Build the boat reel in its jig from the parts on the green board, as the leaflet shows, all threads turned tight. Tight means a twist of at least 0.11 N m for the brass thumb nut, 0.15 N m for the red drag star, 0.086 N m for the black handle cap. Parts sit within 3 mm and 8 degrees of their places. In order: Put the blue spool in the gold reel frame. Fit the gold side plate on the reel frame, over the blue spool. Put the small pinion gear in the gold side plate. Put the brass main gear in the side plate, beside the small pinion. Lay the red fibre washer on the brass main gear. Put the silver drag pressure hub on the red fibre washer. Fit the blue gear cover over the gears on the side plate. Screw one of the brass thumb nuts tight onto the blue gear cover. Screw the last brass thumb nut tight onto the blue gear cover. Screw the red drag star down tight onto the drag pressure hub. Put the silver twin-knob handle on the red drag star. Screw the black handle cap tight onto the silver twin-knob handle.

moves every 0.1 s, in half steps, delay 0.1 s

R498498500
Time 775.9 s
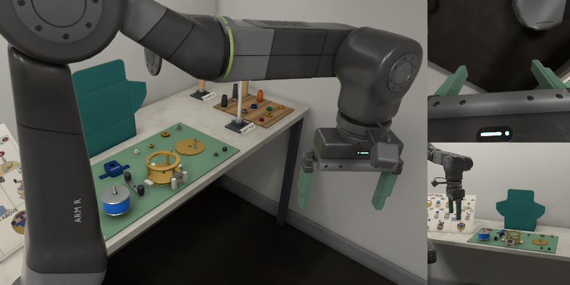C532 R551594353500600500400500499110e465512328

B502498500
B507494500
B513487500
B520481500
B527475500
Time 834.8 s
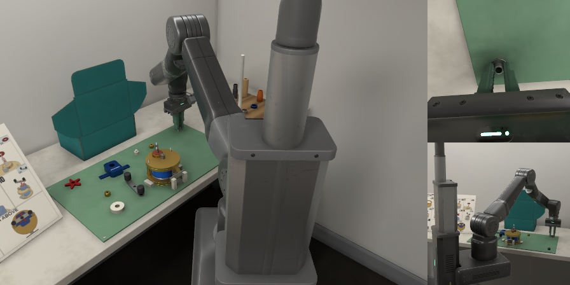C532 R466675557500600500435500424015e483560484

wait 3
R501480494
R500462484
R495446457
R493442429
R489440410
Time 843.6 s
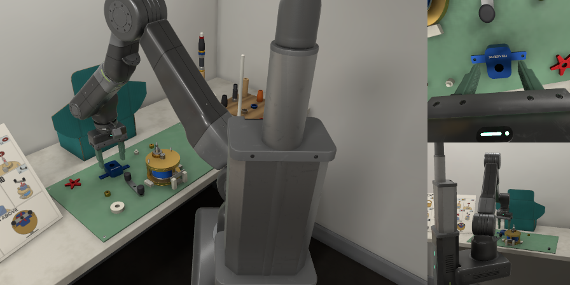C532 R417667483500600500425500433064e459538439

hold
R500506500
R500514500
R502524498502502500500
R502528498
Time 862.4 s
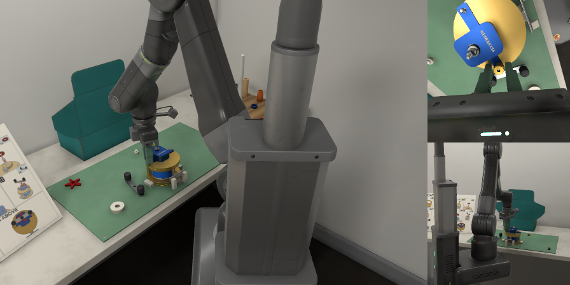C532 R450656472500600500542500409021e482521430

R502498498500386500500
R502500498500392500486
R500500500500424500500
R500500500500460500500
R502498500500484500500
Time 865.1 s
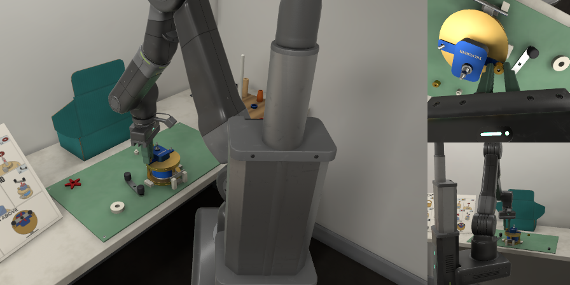C532 R450656472500600500475500403016e482521430

R502498498500614500500
R502498498500614500500
R502498498500614500500
R502498498500614500500
R502498498500614500500
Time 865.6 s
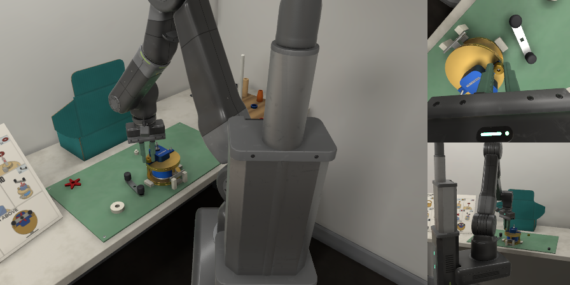C532 R450656472500600500401500483016e482521430

R502498498500614500500
R502498498500614500500
R502498498500614500500
R502498498500614500500
R502498498500614500500
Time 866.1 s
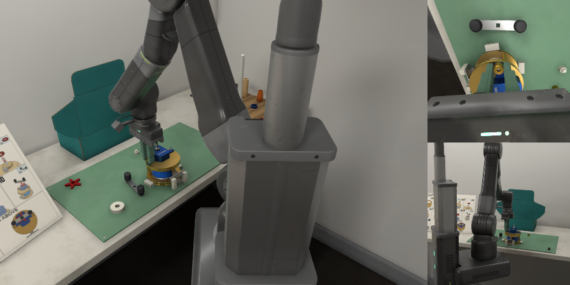C532 R450656472500600500436500577016e482521430

R502498498500614500500
R502498498500614500500
R502498498500608500500
R502498498500576500500
R502498498500542500510
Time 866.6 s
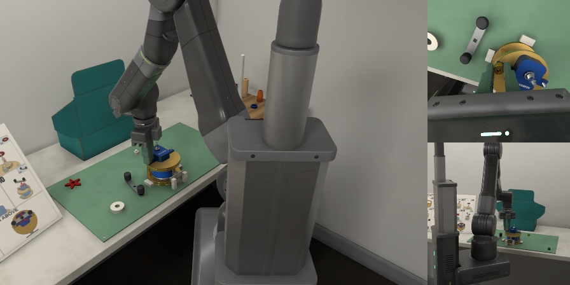C532 R450656472500600500530500595016e482521430

R502498498500516500505
R502498500500504500500
hold
R502498498500492500500
R502498498500454500500
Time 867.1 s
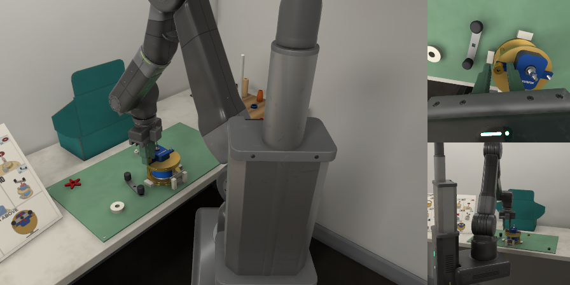C532 R450656472500600500540500592021e482521430

R502500500500412500500
R500500500500390500500
R502500500500386500500
R502498498500386500500
R502498498500386500500
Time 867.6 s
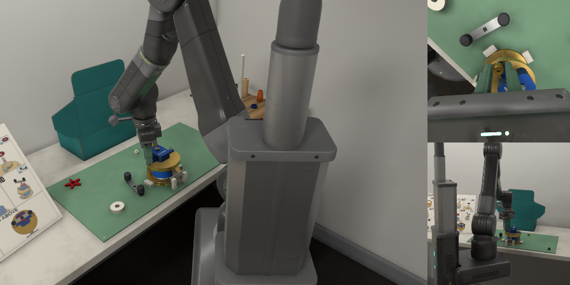C532 R450656472500600500458500591021e482521430

R502498498500386500500
R502498500500386500500
R502498500500386500500
R502500500500386500500
R502500500500386500500
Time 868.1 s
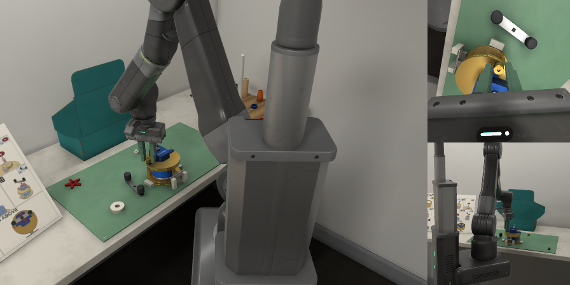C532 R450656472500600500400500509021e482521430

R502500500500386500500
R502498498500386500500
R502498498500386500500
R500498498500386500500
R502500500500386500500
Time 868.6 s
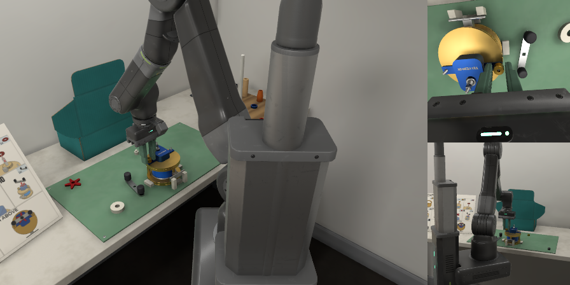C532 R450656472500600500442500418021e482521430

R502500500500386500500
R502498500500386500500
R502498498500386500500
R502498498500386500500
R502500500500386500500
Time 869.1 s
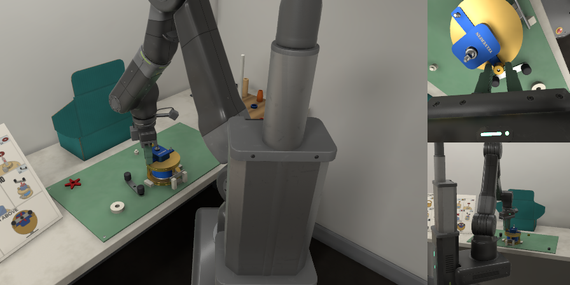C532 R450656472500600500542500409021e482521430

R502500500500386500500
R502498500500386500500
R502498498500392500486
R502498498500424500500
R502500498500460500500
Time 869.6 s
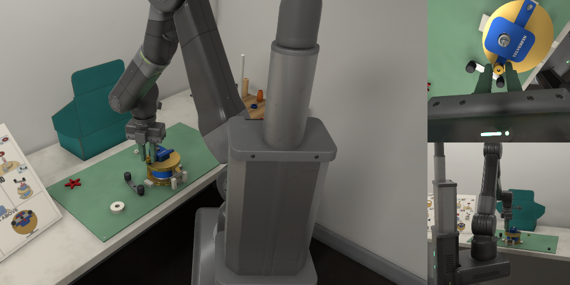C532 R450656472500600500599500486021e482521430

R502500500502484500500
hold
hold
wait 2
R502500500500548500500
R502500500500594500500
